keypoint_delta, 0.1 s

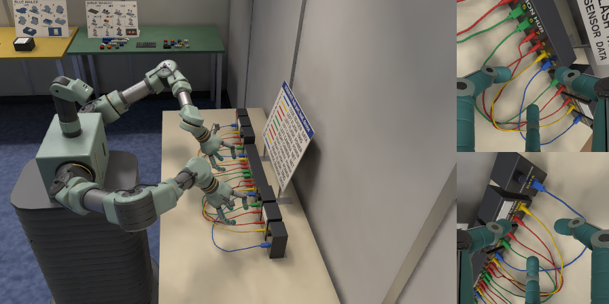R 63 944 901, 57 82 7, -81 58 -9, 59, tips 0 -37 146, 32 19 146, -32 18 147. L 26 946 1186, 57 82 7, 81 -57 10, 59, tips 0 38 146, 32 -19 146, -33 -19 147. Base. Camera 1127, 2 60 80, 100 -4 0

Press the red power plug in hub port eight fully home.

R479470487503499501495503500t500501500i500500500m500500500 L477469506502498502495503501t500500500i500500500m500500500
